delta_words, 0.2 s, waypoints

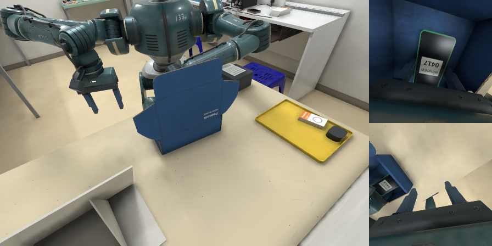R -270 361 483, 2 100 1, -98 2 -18, 70. L -45 503 534, 0 100 0, -45 0 89, 70. Base. Camera 518, -4 68 73, 100 7 0

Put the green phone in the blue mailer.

R down 1 near 1 tipaway 0 L down 5 tipaway 0 close 8 B500500500
